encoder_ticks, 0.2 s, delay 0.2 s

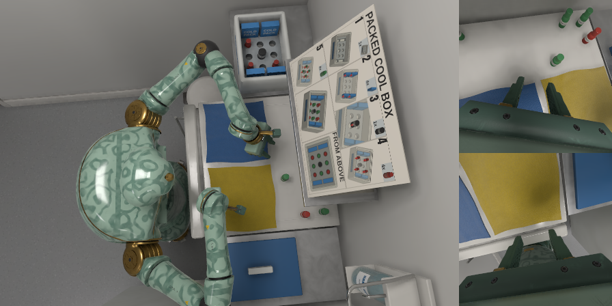R joints 141 31 -86 122 -92 113 -124, 377 -89 152, 0 0 -100, 0 -100 0, 50. L joints 131 40 -92 113 -121 89 27, 580 110 130, 49 -20 -85, -39 -92 -1, 44. Torso joints 151. Base. Camera 423 -138 1277, 1 21 -98, 100 -5 0
3657,2399,1075,3440,1005,3334,640,50,3539,2501,1001,3337,672,3064,2354,44,151,0,0,2048

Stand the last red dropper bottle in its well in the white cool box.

3657,2400,1075,3440,1005,3333,640,50,3488,2353,1012,3225,659,3007,2342,44,151,0,0,2048
